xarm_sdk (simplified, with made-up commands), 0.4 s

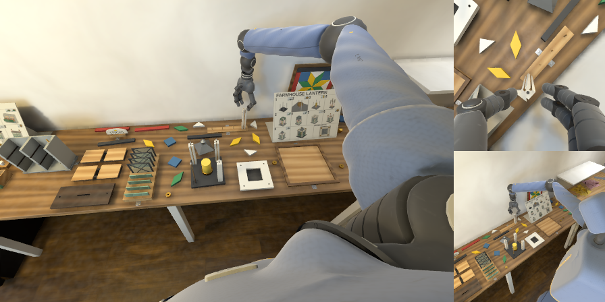R 935 -508 196, 0 0 -100, 95 31 0, 45, tips 0 -34 177, 15 33 178, -15 34 178. Base. Camera 129 -40 893, 58 -26 -77, -40 -91 0
arm.set_servo_cartesian([934.9, -508.2, 196.5, -179.9, 0.0, 108.1])
arm.set_gripper_position(253)
arm.move_thumb(0.0, -34.5, 176.6)
arm.move_index(15.2, 33.3, 178.1)
arm.move_middle(-15.2, 33.5, 177.7)
base.move(0.0, 0.0, 0.0)

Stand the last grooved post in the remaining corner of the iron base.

arm.set_servo_cartesian([934.8, -507.8, 187.0, -179.8, -0.1, 91.8])
arm.set_gripper_position(255)
arm.move_thumb(0.0, -34.1, 176.6)
arm.move_index(15.2, 33.0, 178.0)
arm.move_middle(-15.2, 34.2, 177.7)
base.move(-0.1, 0.0, 0.0)
